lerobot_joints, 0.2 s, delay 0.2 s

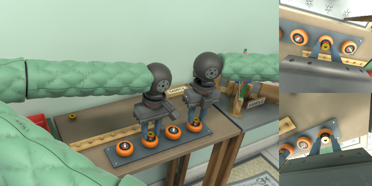R joints 90 24 -89 113 90 -91 76, 630 72 56, 0 0 -100, 23 -97 0, 33. L joints 112 59 -114 133 95 -78 -88, 562 239 55, 0 -1 -100, -37 93 0, 33. Torso joints 467. Camera -78 365 667, 81 -10 -57, -9 -99 6
{"right_j1.pos": 90.0, "right_j2.pos": 23.9, "right_j3.pos": -89.1, "right_j4.pos": 113.0, "right_j5.pos": 90.0, "right_j6.pos": -90.8, "right_j7.pos": 75.7, "right_grip.pos": 30, "left_j1.pos": 112.2, "left_j2.pos": 59.1, "left_j3.pos": -114.5, "left_j4.pos": 132.6, "left_j5.pos": 94.8, "left_j6.pos": -78.4, "left_j7.pos": -87.6, "left_grip.pos": 30, "t1.pos": 467.5}

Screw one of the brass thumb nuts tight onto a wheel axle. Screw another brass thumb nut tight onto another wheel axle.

{"right_j1.pos": 90.0, "right_j2.pos": 23.9, "right_j3.pos": -89.0, "right_j4.pos": 113.0, "right_j5.pos": 90.1, "right_j6.pos": -90.9, "right_j7.pos": 22.5, "right_grip.pos": 30, "left_j1.pos": 113.2, "left_j2.pos": 58.7, "left_j3.pos": -115.5, "left_j4.pos": 132.5, "left_j5.pos": 95.3, "left_j6.pos": -78.0, "left_j7.pos": -34.0, "left_grip.pos": 30, "t1.pos": 466.8}
